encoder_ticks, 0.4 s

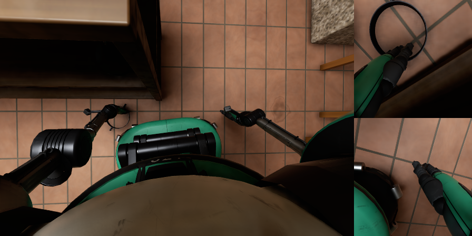R joints -9 44 -23 89 33 -42 50, 156 -308 210, -60 34 -72, 63 -36 -69, 30, tips 56 104 74, 27 143 97, 4 153 102, -17 145 98, -39 123 85. L joints 34 6 -7 16 51 -8 131, 387 274 84, 79 -9 -61, 60 -7 79, 30, tips 56 -104 74, 27 -144 97, 4 -153 102, -17 -145 97, -40 -122 85. Torso joints 18. Base. Head -8 62. Camera 250 -10 962, -2 -7 -100, -12 -99 7
1945,2549,1789,3062,2427,1567,2612,30,56,104,74,27,143,97,4,153,102,-17,145,98,-39,123,85,2438,2113,1965,2234,2626,1956,3542,30,56,-104,74,27,-144,97,4,-153,102,-17,-145,97,-40,-122,85,18,0,0,2048,1956,2753

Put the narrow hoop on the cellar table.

1945,2549,1789,3061,2427,1568,2612,29,56,103,75,27,143,96,5,153,102,-17,144,98,-39,123,86,2441,2113,1963,2229,2646,1958,3525,29,56,-104,74,27,-144,97,4,-153,102,-17,-144,98,-40,-122,85,18,5,-2,2048,1955,2753
